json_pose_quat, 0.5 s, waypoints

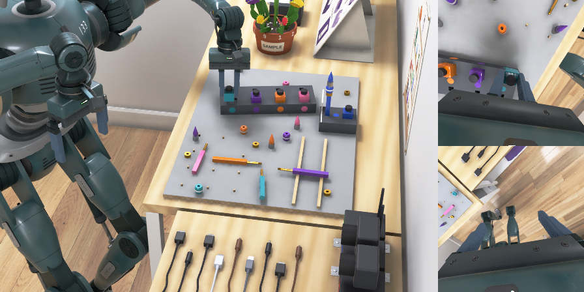R 368 -194 1089, 0 0 -100, 0 -100 0, 110. L 305 397 890, 8 -13 -99, -80 -60 1, 27. Base. Camera 1330 -985 1967, -49 64 -59, 80 60 -1
{"right": {"position": [0.368, -0.194, 1.089], "rotation": [0.000, -1.000, 0.000, 0.000], "gripper": 0.110}, "left": {"position": [0.305, 0.397, 0.890], "rotation": [0.039, 0.892, -0.445, 0.066], "gripper": 0.027}, "base": [0.000, 0.000, 0.000]}

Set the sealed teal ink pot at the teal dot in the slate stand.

{"right": {"position": [0.368, -0.195, 1.089]}, "left": {"position": [0.298, 0.419, 0.880], "rotation": [0.034, 0.897, -0.436, 0.062], "gripper": 0.000}}
